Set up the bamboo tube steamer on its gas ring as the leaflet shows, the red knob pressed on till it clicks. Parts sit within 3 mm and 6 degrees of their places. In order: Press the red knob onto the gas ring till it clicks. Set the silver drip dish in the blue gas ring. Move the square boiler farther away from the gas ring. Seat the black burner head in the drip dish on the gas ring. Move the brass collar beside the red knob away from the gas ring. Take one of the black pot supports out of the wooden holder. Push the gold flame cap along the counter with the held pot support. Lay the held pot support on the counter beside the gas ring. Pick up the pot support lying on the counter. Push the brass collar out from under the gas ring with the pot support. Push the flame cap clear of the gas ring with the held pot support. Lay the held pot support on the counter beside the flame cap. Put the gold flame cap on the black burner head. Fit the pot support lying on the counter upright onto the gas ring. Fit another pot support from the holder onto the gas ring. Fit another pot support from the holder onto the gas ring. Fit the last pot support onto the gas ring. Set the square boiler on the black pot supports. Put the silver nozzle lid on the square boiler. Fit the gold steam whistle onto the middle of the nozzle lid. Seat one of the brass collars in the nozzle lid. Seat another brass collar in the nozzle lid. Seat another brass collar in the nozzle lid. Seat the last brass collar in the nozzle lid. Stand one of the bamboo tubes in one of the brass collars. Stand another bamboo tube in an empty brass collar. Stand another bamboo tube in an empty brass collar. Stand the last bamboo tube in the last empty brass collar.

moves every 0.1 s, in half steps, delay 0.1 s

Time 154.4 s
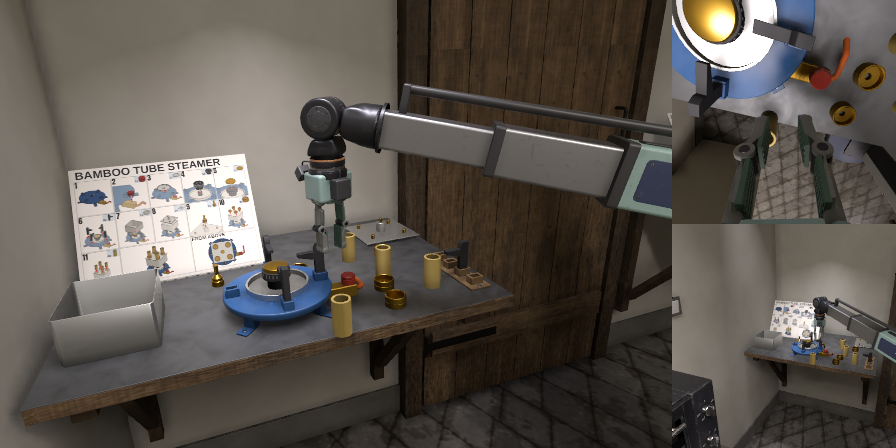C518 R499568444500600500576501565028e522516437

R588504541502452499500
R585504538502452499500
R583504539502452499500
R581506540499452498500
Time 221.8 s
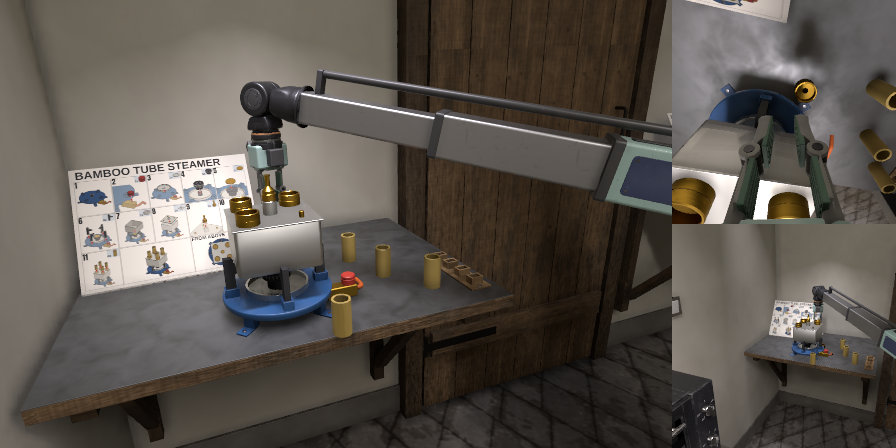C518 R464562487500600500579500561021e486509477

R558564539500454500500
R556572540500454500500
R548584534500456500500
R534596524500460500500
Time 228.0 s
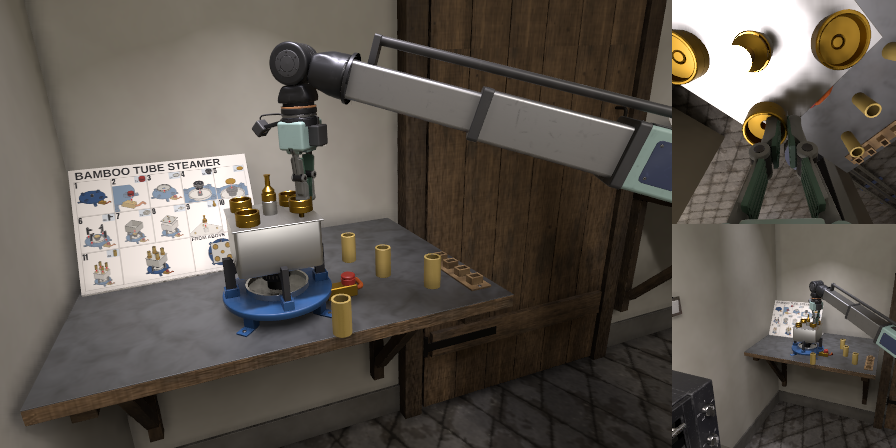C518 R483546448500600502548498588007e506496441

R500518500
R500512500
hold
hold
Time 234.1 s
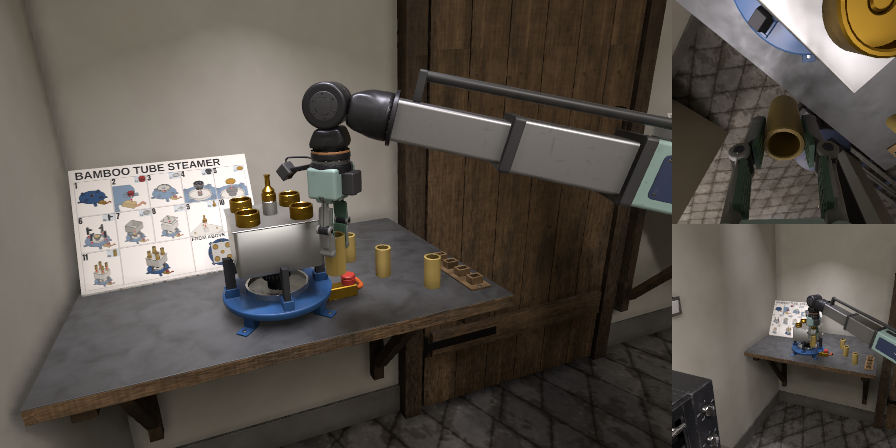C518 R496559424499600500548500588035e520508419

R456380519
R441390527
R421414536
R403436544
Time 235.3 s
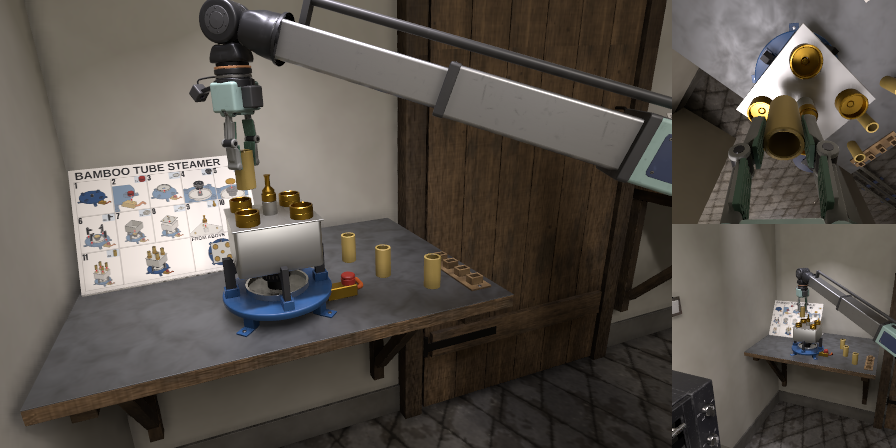C518 R454528452500600500548500588035e475479448

R478534548
R491534522
R498524507
hold
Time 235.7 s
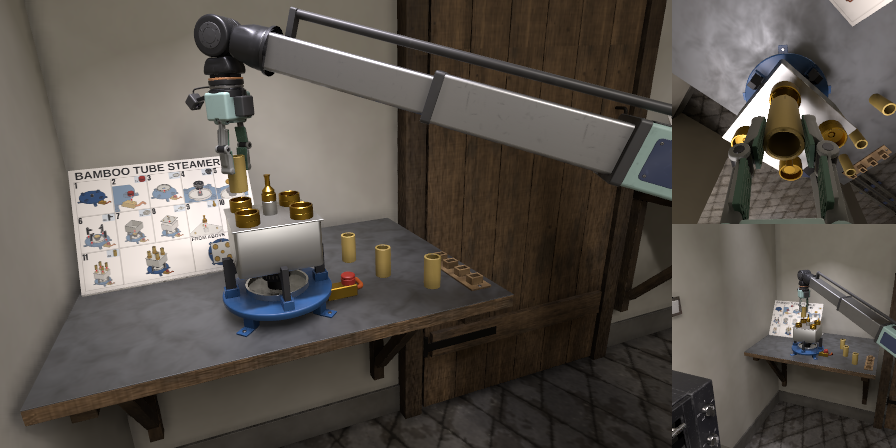C518 R450533460500600500548500588035e473484453

hold
hold
R498510501
R498520501
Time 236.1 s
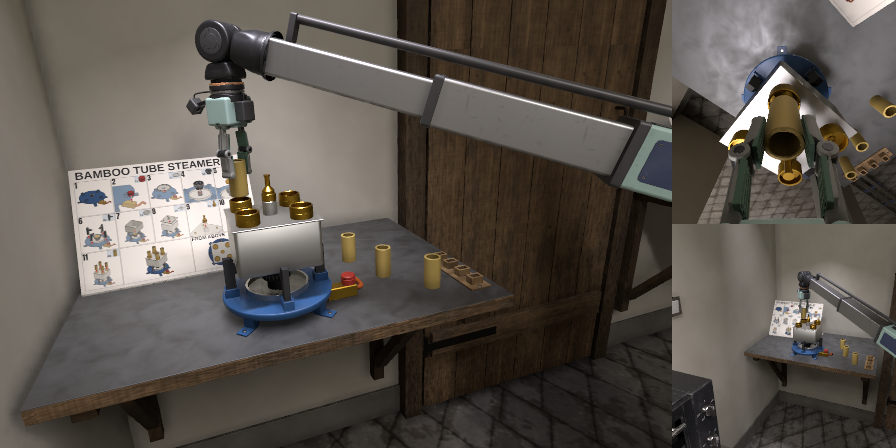C518 R450534460500600500548500588035e473484453

R498528501
R498528501
R500518500
hold
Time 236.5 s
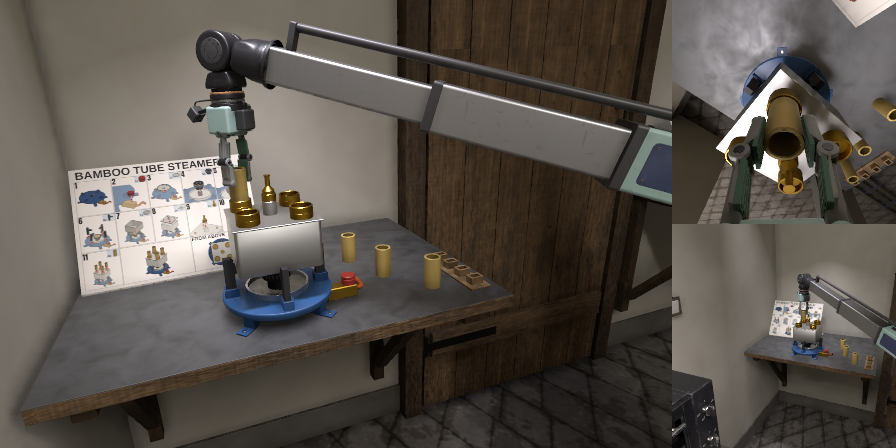C518 R449539460500600500548500588035e472489453

hold
hold
R500500500500500500517
hold
hold
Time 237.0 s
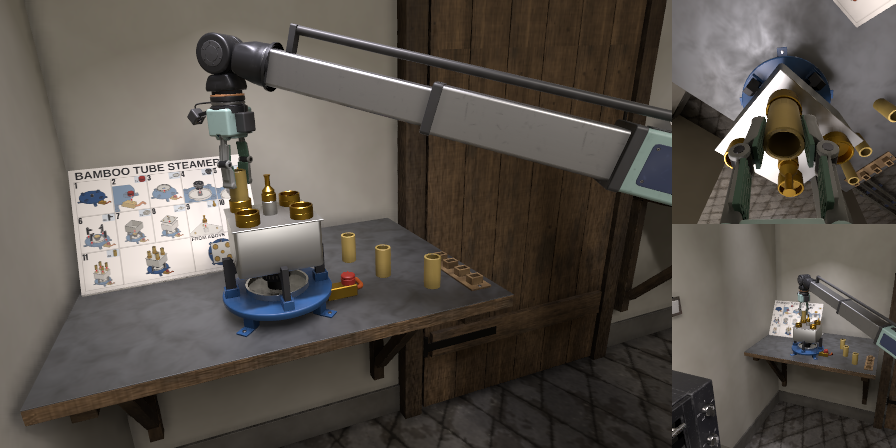C518 R449539460500600500548500588035e473489453

hold
hold
hold
R500490500
R500470500
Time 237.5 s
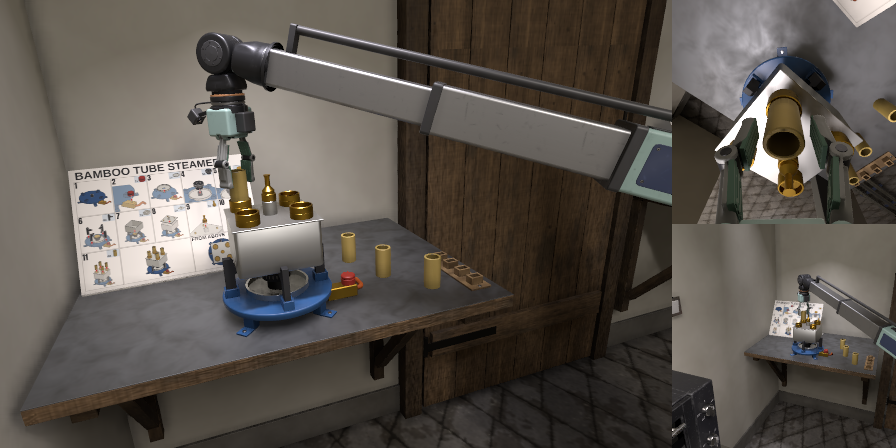C518 R449539460500600500548500588052e473489453

R506448504
R515434512
R537444534
R566470557
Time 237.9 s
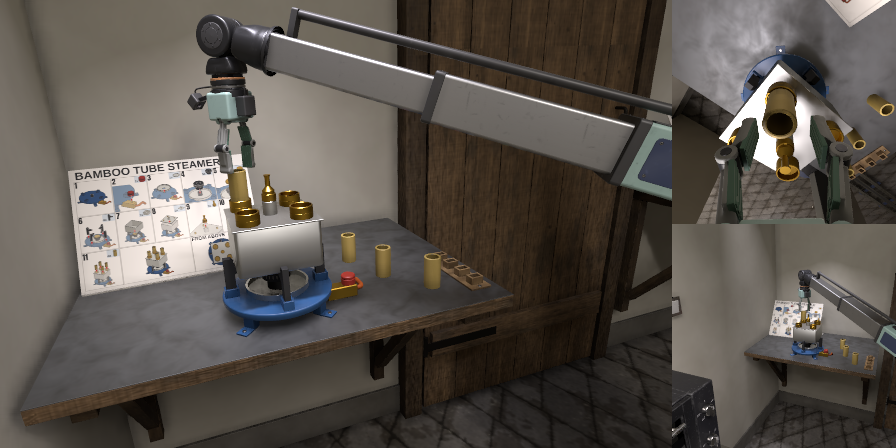C518 R451531462500600500548500588052e473482454

R593500578
R602522587
R605532589500500500506
R604536587
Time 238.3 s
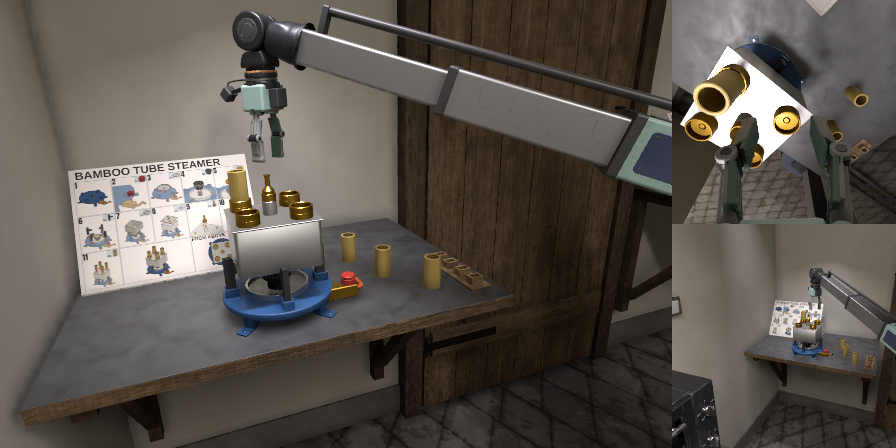C518 R466530475499600500548500588052e486480464

R605538589
R602538587
R600546586
R596556583
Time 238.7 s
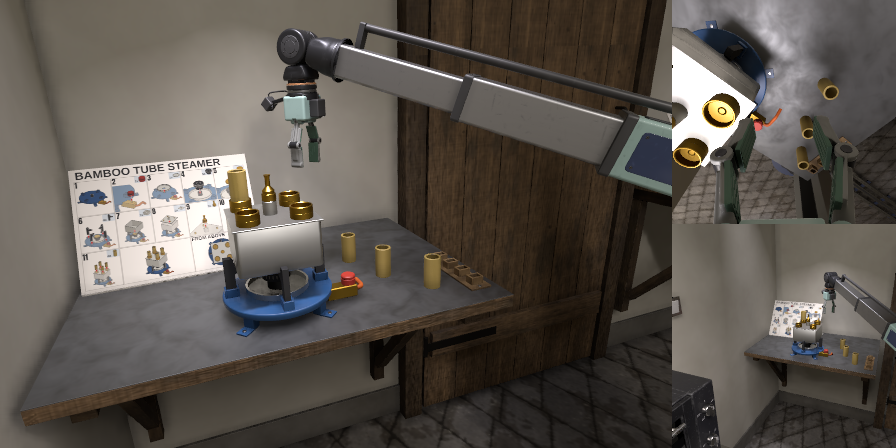C518 R484537490499600500548500588058e503487477

R587574574
R572594562
R557614548
R541626534
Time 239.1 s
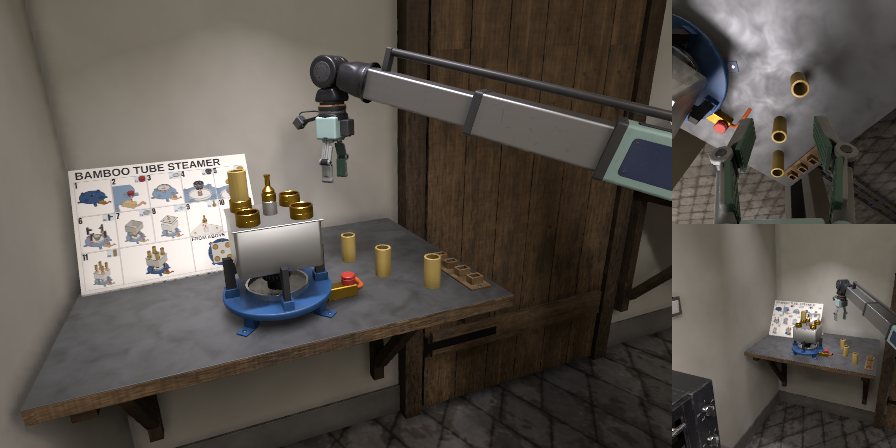C518 R498551502499600500548500588058e518498489

R527624524
R515614514
R509592507
R505570502
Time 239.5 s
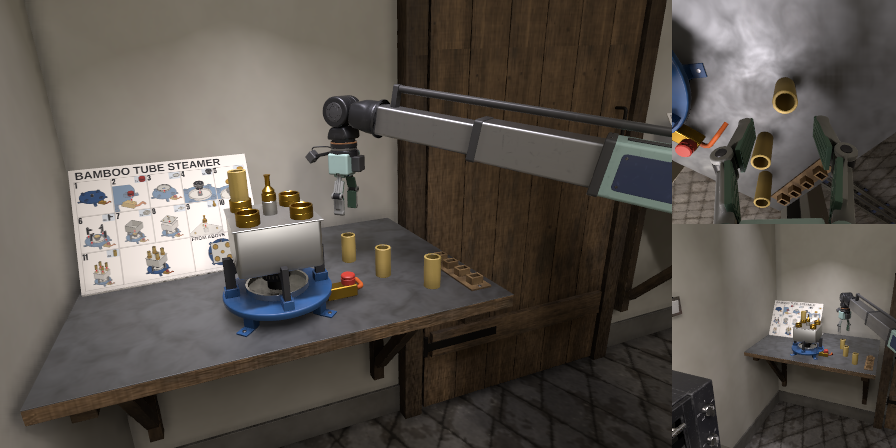C518 R503573506500600500548500588058e524520493

R503544501
hold
hold
hold
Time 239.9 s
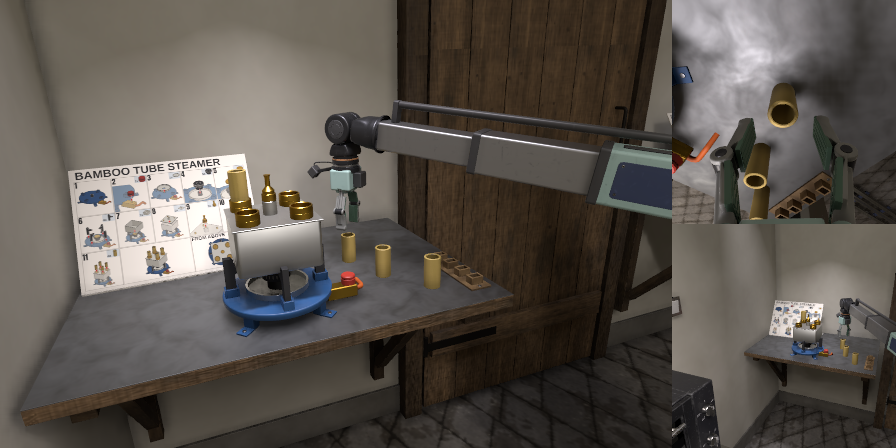C518 R504579507500600500548500588058e524525493

hold
R499518498
R497538499499500498500
R497554499
R498558501
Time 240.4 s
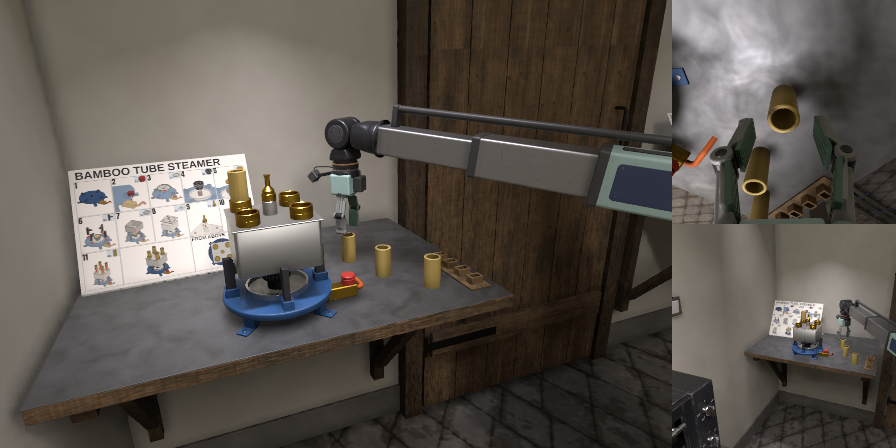C518 R503584506500600500548500588058e524530493

R500550500
R500540500
R500522500
hold
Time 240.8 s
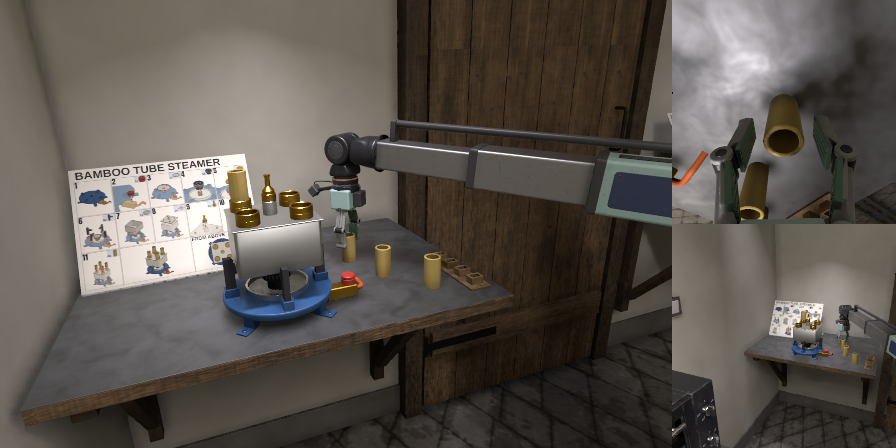C518 R503591507501600500548500588058e524536493

hold
R500502500500500500460
R500500500500500500460
R500500500500500500460
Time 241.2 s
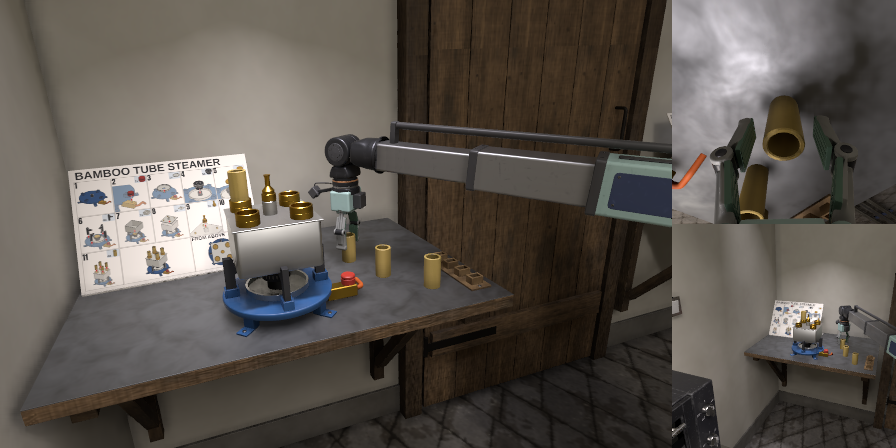C518 R503592507500600500548500588057e524536493

R500500500500500500460
R500500500500500500465
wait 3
R500480500
R500456500
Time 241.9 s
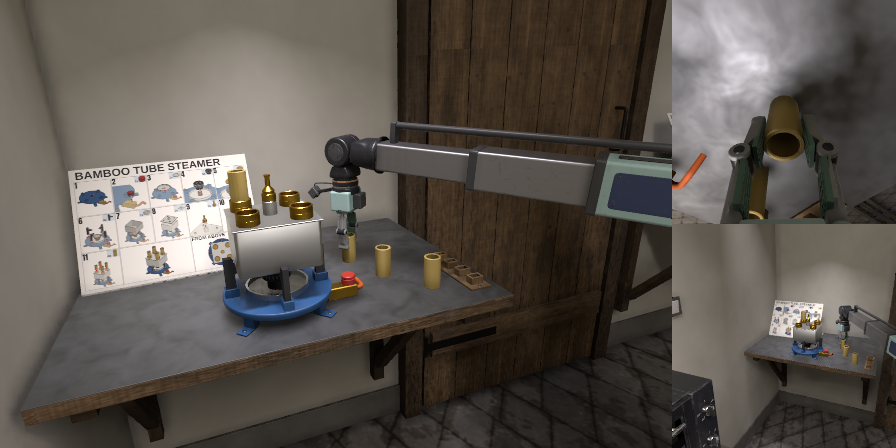C518 R503592507500600500548500588035e524536493

R499422498
R498396494
R495380491
R494370487
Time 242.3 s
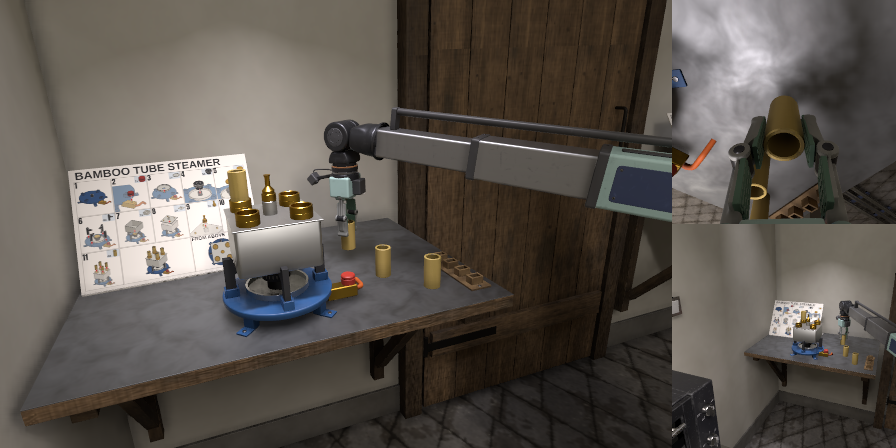C518 R503578506500600500548500588035e523522492

R487368481
R483370474
R474374462
R469382452
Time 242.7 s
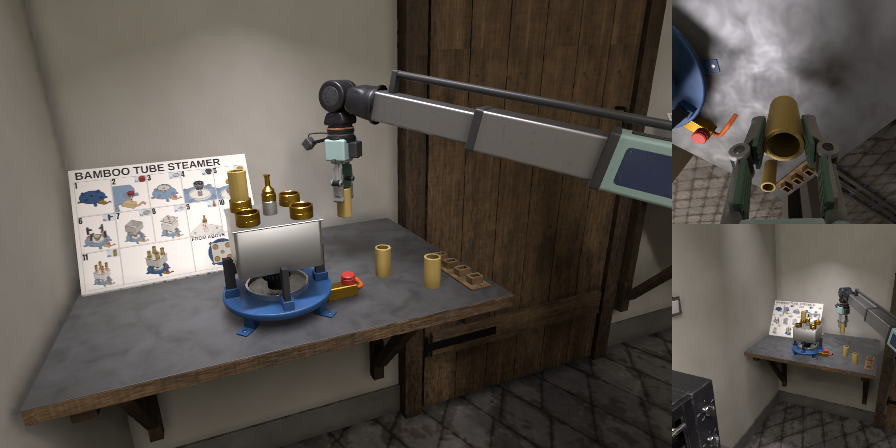C518 R501558503500600500548500588035e521506490

R459394436
R450408422
R442424410
R434436402
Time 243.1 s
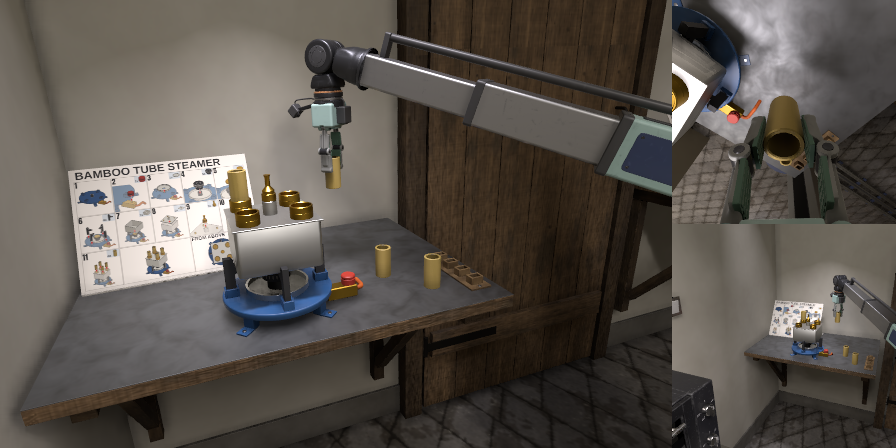C518 R493537491500600500548500588035e513486478

R433444396
R432448394
R432448394
R430448395
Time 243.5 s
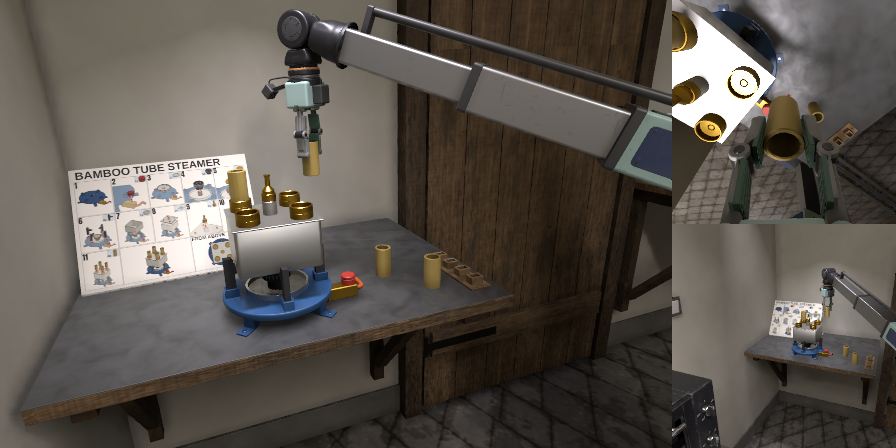C518 R482527473501600500548500588035e502478462

R431446397
R433448396
R430460395
R429476393
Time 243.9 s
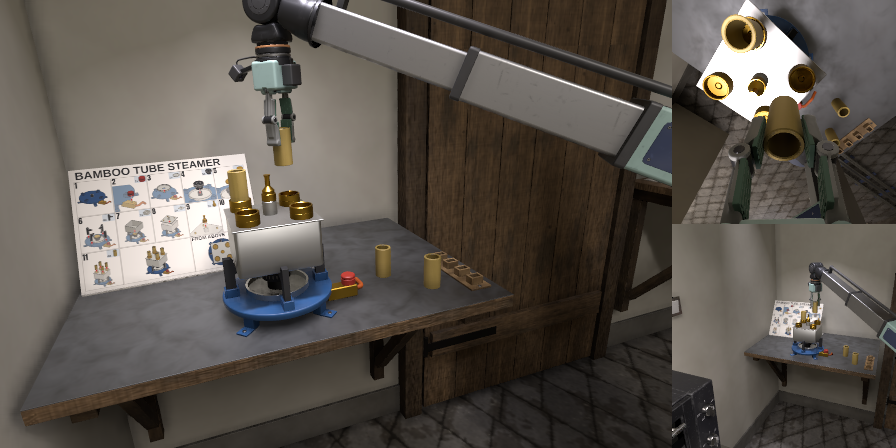C518 R470518455501600500548500588035e490469446

R437516403
R447554419
R465582447
R479588469
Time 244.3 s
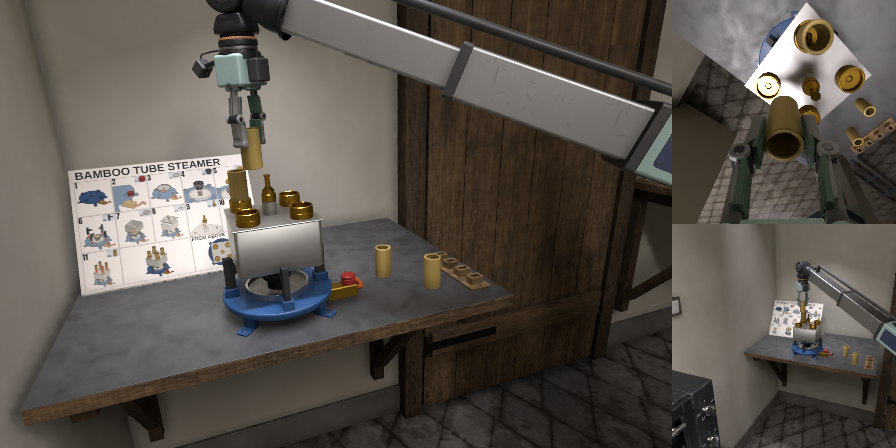C518 R459521439501600500548500588035e481475433

R493572486
R498552494
R499528498501500502500
hold
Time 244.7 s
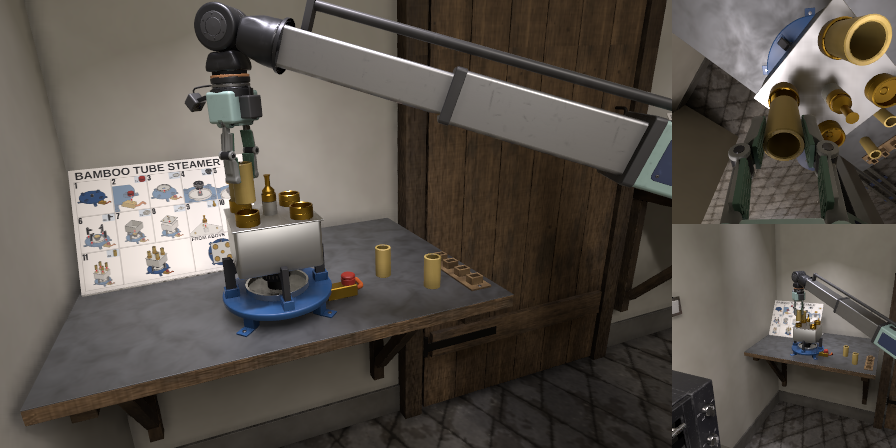C518 R457533436501600500548500588035e481484432

hold
hold
R500512500
R501522502
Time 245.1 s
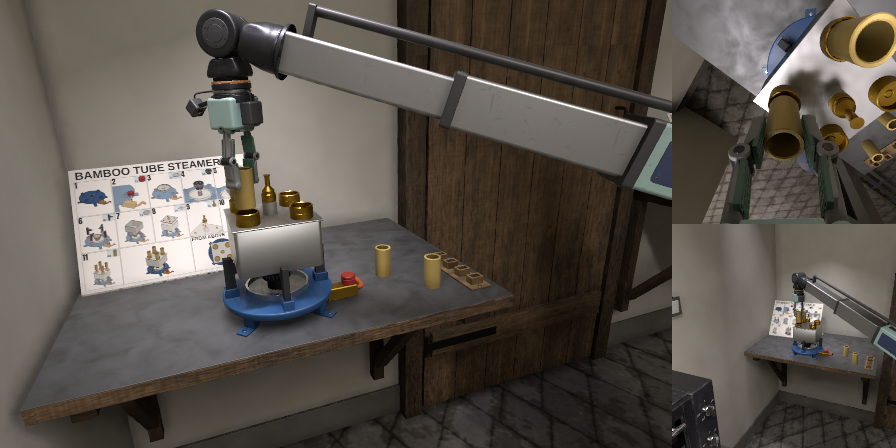C518 R457534436500600500548500588035e481485431

R501530502
R501526502
R500518500
hold
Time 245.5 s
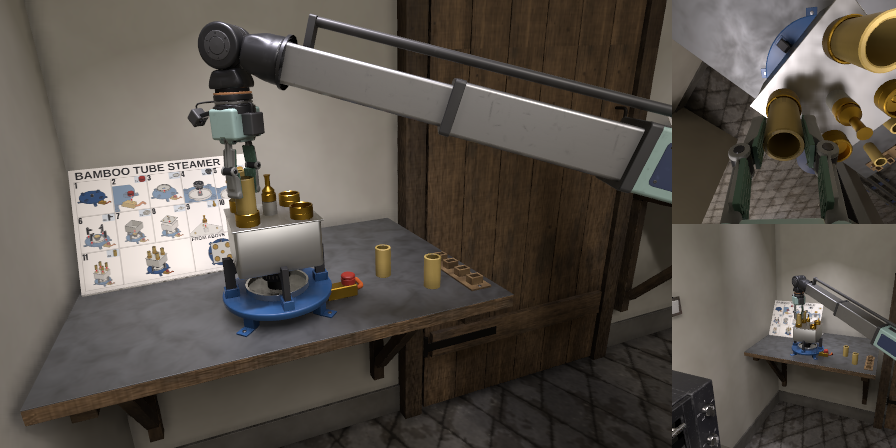C518 R457539437500600500548500588035e481489432

hold
hold
R500502500500500500517
hold
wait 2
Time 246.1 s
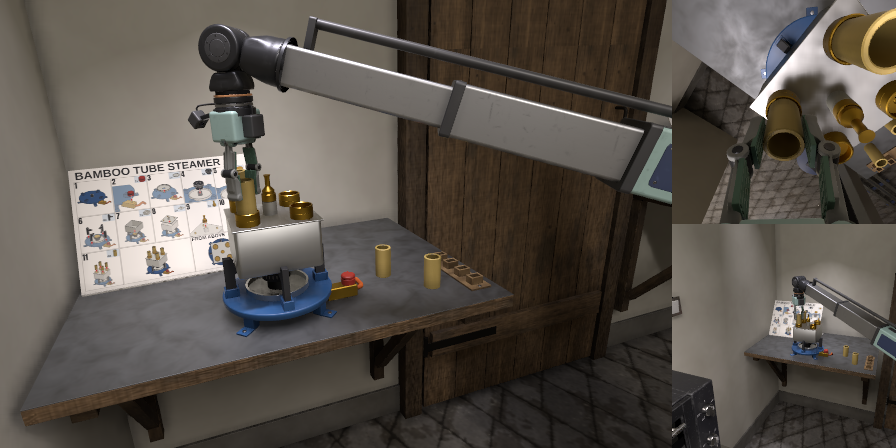C518 R457539437500600500548500588044e481489432

hold
hold
R500490500
R500472500
R502448499
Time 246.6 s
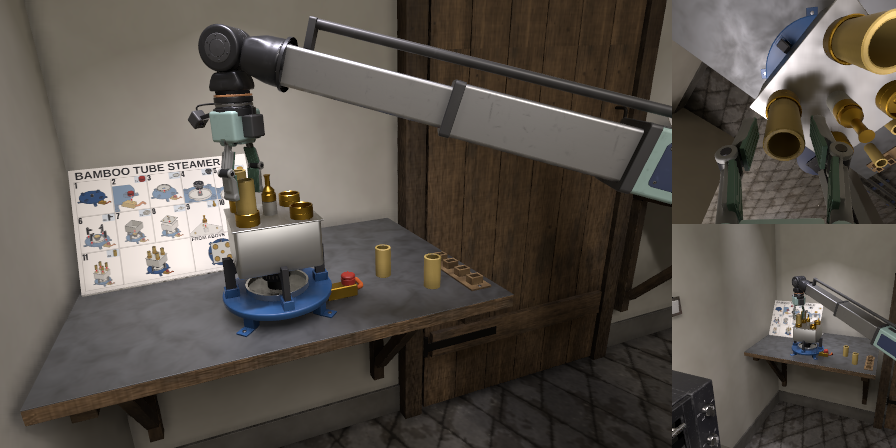C518 R457539437500600500548500588052e481489432

R504428501
R522430516
R554452539
R582486559
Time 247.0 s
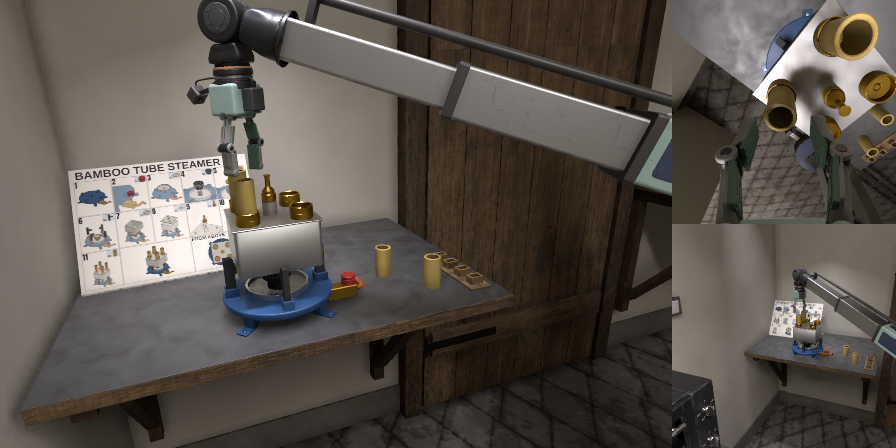C518 R459528438500600500548500588052e482480432

R597520566
R597544568
R596558569
R596562569500500500506
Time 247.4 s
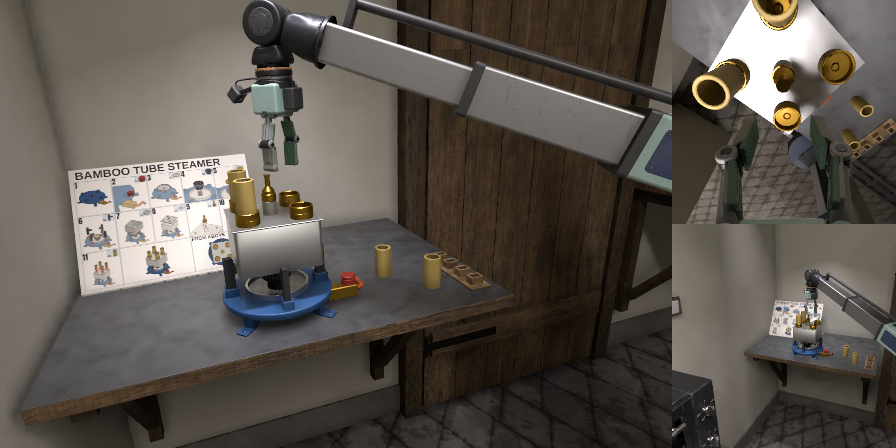C518 R475531449500600500548500588052e496481441

R596562569
R597560566
R595560567
R595562567
